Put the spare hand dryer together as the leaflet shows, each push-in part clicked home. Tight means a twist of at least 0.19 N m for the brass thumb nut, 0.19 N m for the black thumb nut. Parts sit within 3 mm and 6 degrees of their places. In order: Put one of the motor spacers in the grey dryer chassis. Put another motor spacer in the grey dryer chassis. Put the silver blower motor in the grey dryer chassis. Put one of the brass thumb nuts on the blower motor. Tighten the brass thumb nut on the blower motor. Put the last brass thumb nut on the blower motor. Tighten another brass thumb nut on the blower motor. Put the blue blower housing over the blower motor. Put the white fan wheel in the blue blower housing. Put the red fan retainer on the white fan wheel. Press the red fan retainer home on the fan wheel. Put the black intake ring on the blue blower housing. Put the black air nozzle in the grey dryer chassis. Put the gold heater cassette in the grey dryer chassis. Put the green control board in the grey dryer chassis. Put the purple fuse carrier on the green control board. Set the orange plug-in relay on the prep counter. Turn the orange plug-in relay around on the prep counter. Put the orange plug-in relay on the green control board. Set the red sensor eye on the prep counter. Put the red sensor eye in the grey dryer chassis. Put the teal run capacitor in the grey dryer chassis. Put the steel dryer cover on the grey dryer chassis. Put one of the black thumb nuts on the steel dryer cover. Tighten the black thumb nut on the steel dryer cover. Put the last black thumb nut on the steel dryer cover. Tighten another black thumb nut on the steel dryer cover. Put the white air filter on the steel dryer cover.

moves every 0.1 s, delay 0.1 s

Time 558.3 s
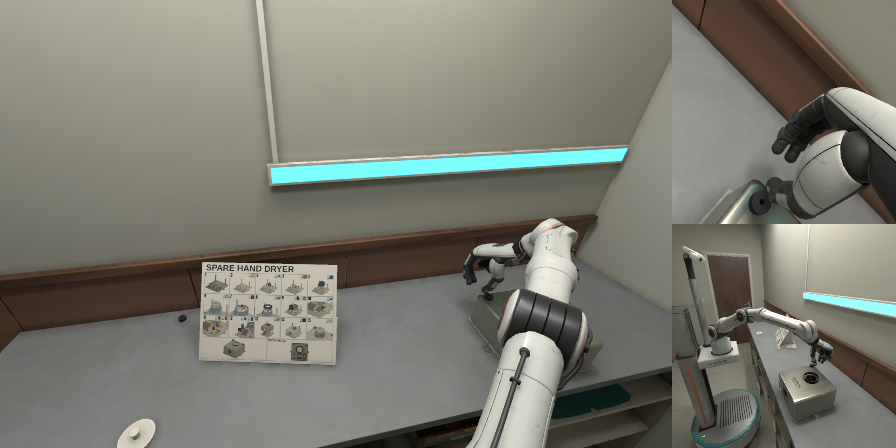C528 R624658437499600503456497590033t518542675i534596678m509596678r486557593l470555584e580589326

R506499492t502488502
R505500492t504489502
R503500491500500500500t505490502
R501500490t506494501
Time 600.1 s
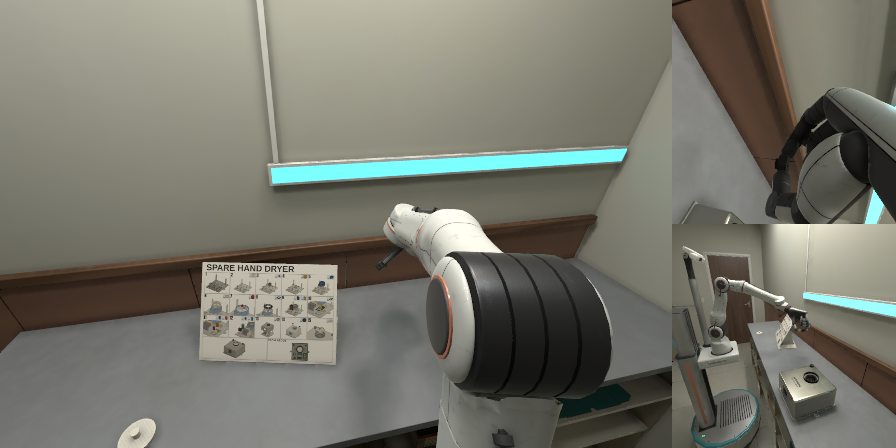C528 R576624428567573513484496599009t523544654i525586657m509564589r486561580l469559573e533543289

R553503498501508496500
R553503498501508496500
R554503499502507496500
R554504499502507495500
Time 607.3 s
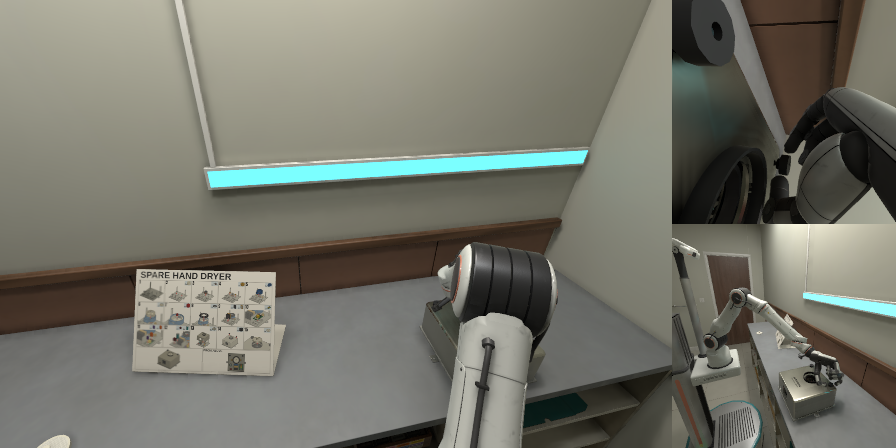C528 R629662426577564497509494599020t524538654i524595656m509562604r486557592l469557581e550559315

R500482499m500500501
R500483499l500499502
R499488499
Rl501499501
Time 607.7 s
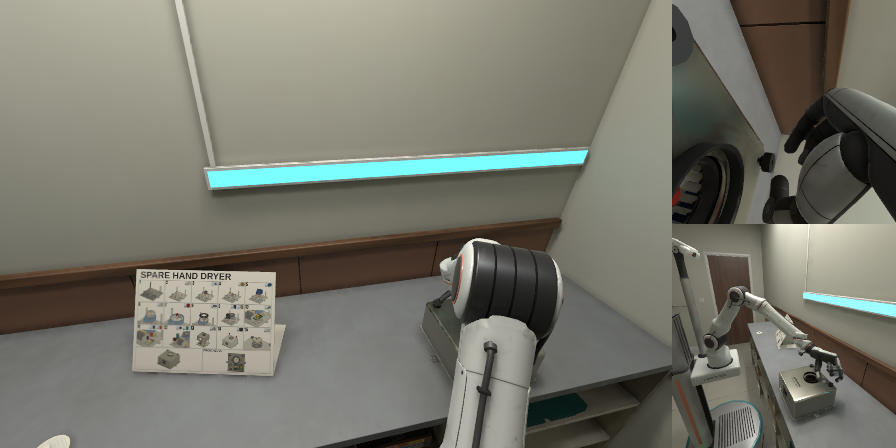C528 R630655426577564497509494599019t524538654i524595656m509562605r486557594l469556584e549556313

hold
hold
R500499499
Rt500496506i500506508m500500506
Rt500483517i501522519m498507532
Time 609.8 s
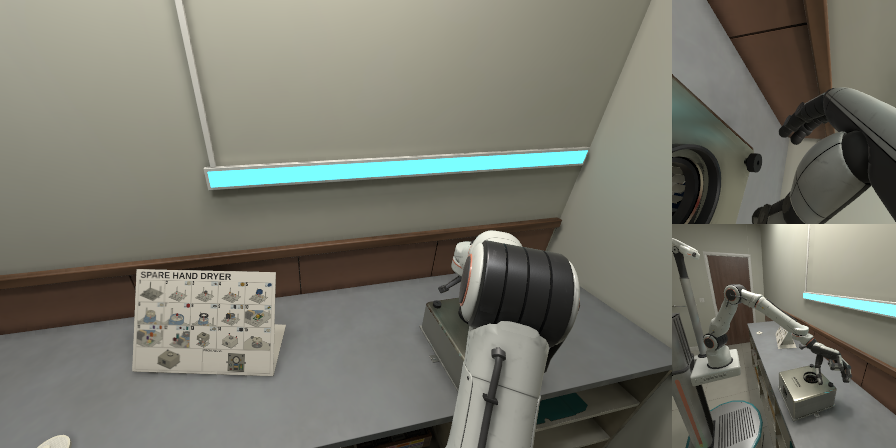C528 R629651426567574498510494599101t522507677i533629679m509630678r486557594l470556584e550555310

R500498498501500506500t500509500i500491500m500488500
R500498498501500506500t500509500i501491500m500488500
R500497499501500506500t500509500i501490500m500488500
R500498499500500506500t500509500i500489500m500488500
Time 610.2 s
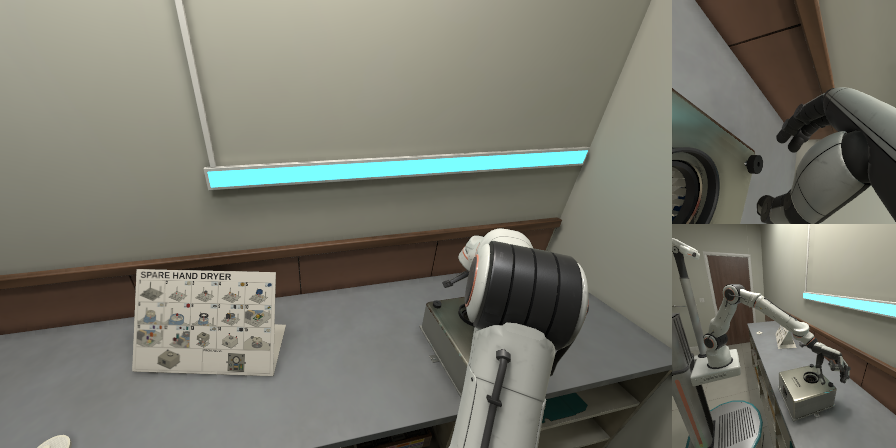C528 R629651426559581499510494599071t522521677i534615679m509612678r486557594l470556584e552554309

R500498498500500505500t500509500i500487500m500488500
R500498498501500505500t500509500i500486500m500488500
R500498499501500506500t500510500i500486500m500494500
R500498499501500506500t500510500i500492500m500494500
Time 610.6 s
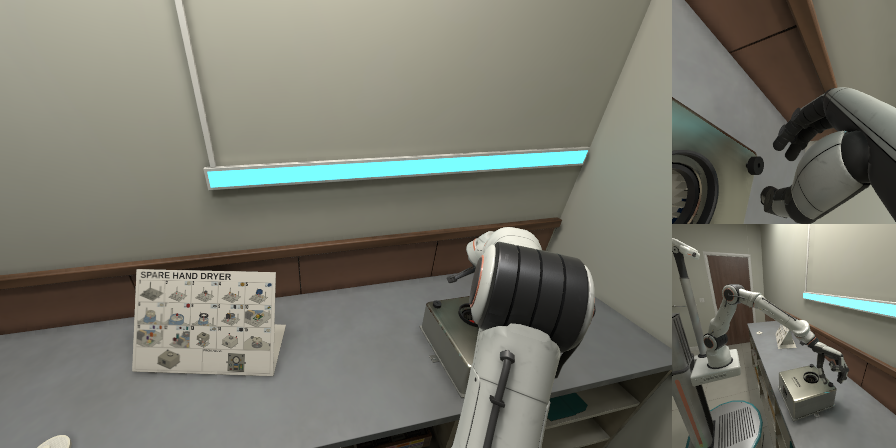C528 R629651426552585499510494599043t522533677i534598679m509596678r486557594l470556584e553555308

R500499498501500506500t500501499i500497499m500497499
R500499498500500506500t500504499i499495499m500494499r500500498l500500499
R500498499500500507500t499500500i500498500m501500500r500500501l500500501
R500498499501500507500t500504500i500498500m500499500r500500499l501500500
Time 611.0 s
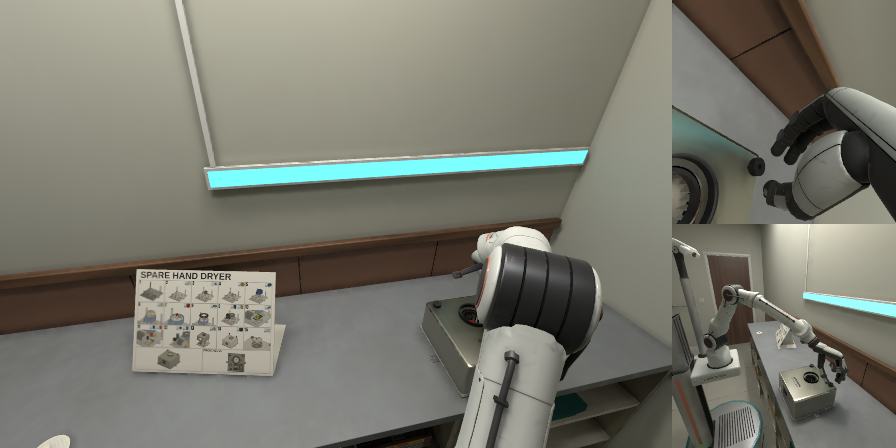C528 R628651426545589500511495599032t522538676i534592678m509591677r486557593l470556584e554555308

R500498498501500508500t500507499i500497499m500498499r500501497l500501497
R500498498501500510500t500501500i500501500m499500500r500500501l500500501
R500497499501500511500t500500501r500500502l500499502
R501498499501500511500t500498501m500502501r500500502l500499502
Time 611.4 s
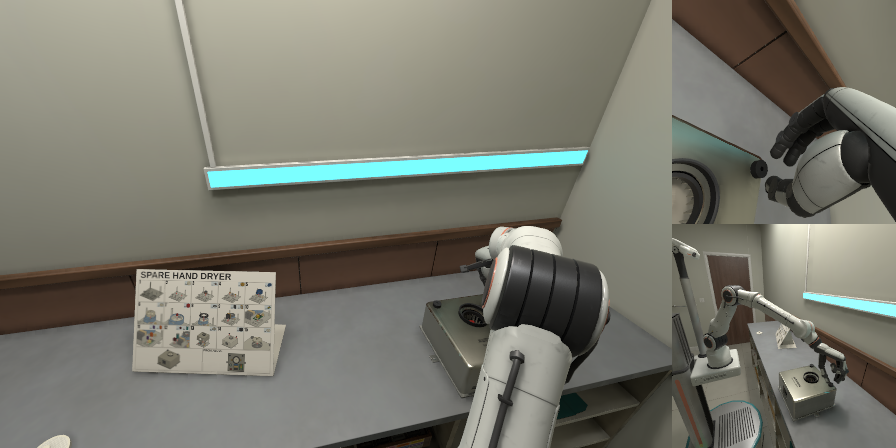C528 R628651426534594501511495599024t522544676i533589678m509590677r486557592l470556583e557556308

R500499499501500511500
R501498498501500511500
R501498498501500511500
R500498498501500511500
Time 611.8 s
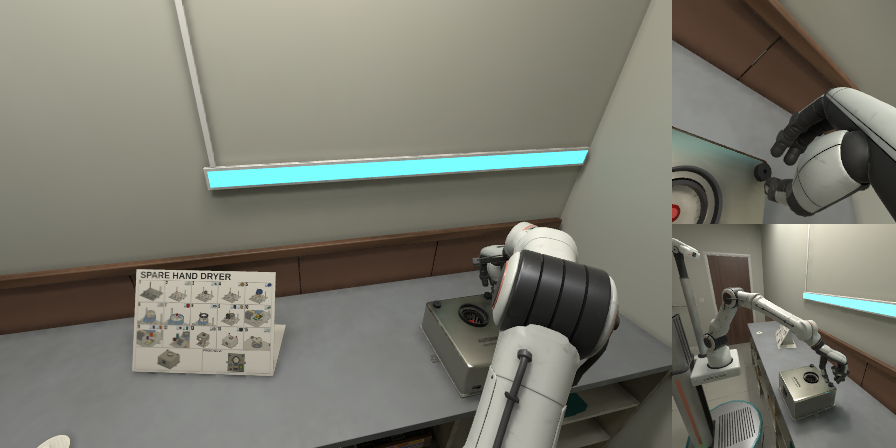C528 R627651426518598502511496599028t521542677i534591678m509591678r486557594l469555585e561559309

R500499499501500510500
R500500499501500509500
R500503499501500506500
R500505498
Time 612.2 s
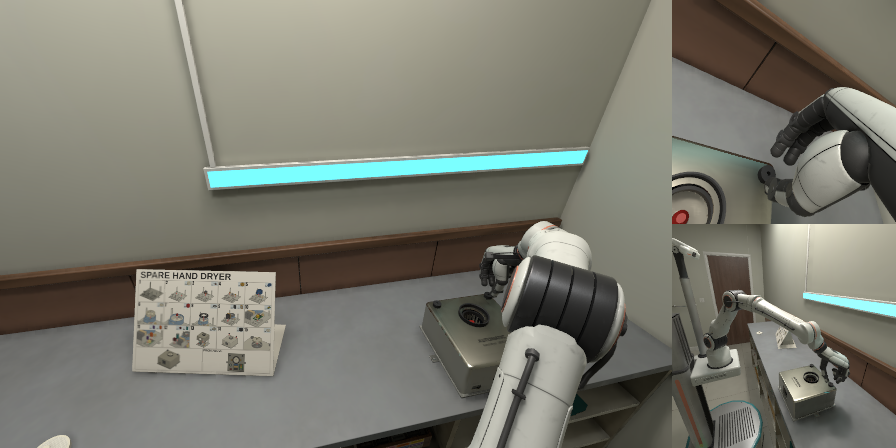C528 R627651426501600503512497599028t521542677i534591678m509591678r486557594l469555585e567562311

R499504498
hold
hold
hold
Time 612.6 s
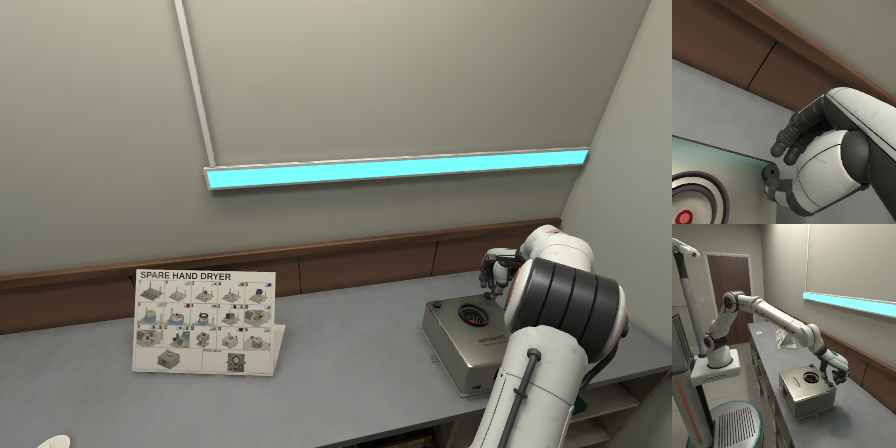C528 R627653426500600504512496599028t521542677i534591678m509591678r486557594l469555585e567562311

Rt500498500i500502500m500502500
Rt500495500i500505500m500505500
hold
hold
hold
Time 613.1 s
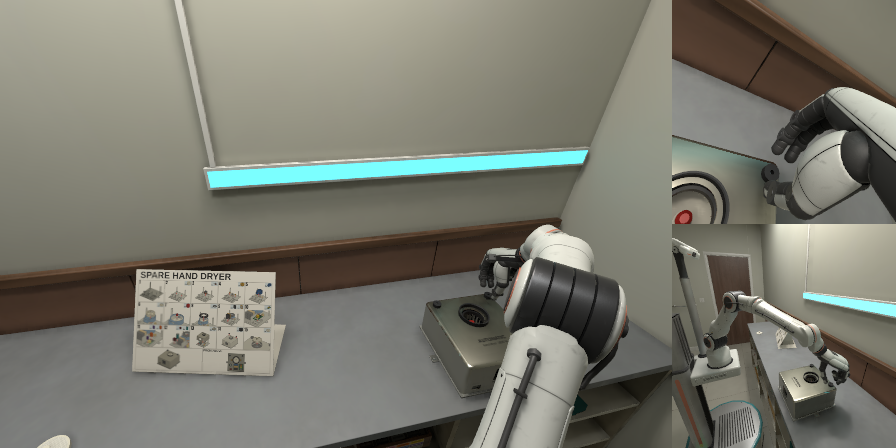C528 R627653426500600504512496599037t521537677i534596678m509596678r486557594l469555585e567562311

hold
R499499499
R499502501
R499506502500501500500
R499507503
R499507503
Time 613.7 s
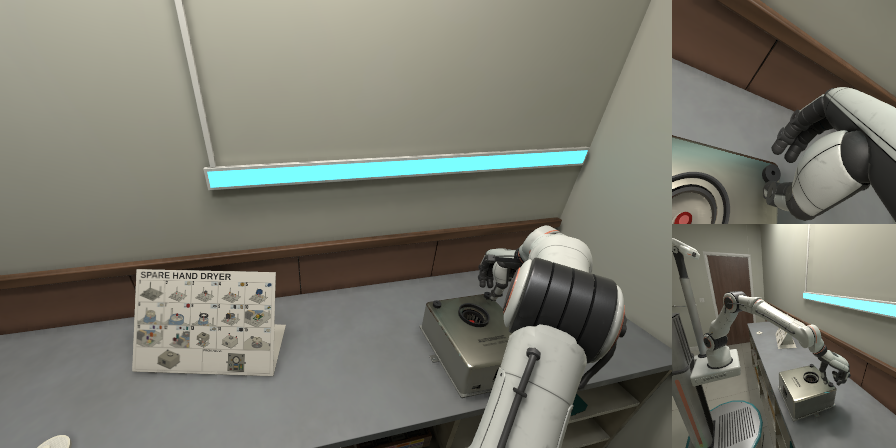C528 R627655427500600503512497599038t521537677i534596678m509596678r486557594l469555585e567563312

R498507503
R498506503
R496503505
R494500507
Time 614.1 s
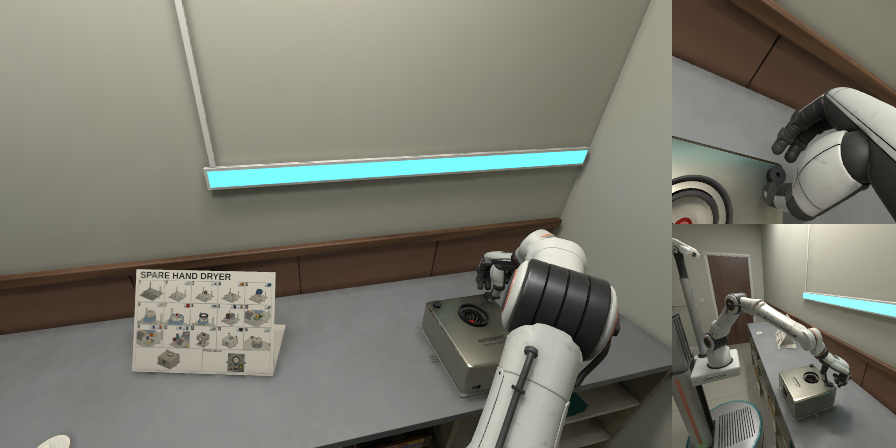C528 R626658429500600503513497599040t521535677i534596678m509596678r486557594l469555585e568565314

R493500507t501504499
R493500506t502507499
R494500506t502510498
R496500507t501511498
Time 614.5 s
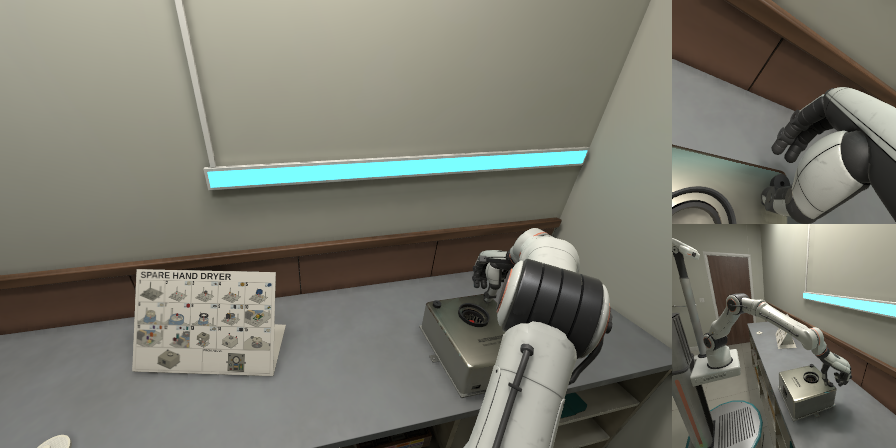C528 R624658432500600503513497599044t522530677i534596678m509596678r486557594l469555585e567566316

R498499507t500512498
R500498507t498511498
R502498507t497509499
R503498506t496505499
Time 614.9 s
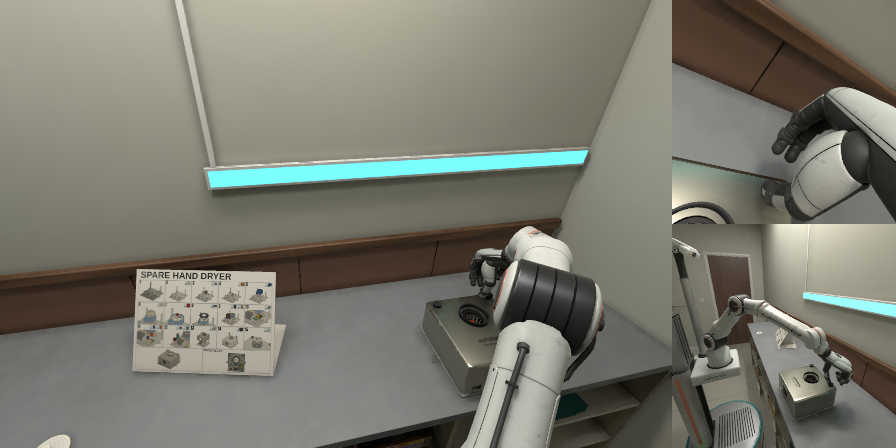C528 R623659434500600503513497599036t524539676i534596678m509596678r486557594l469555585e567567317

R504498504t496502500
R505499503t496499500
R506499503t496497500
R506499502t496495501
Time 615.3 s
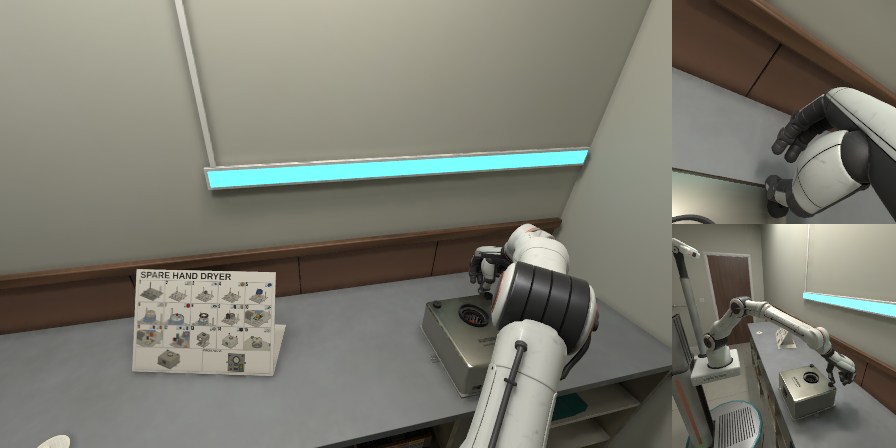C528 R624658437500600503513497599030t522544675i534596678m509596678r486557594l469555585e568570319

R507499500t496494501
R508499498t496493501
R508499497t496492501
R507500495t496491501
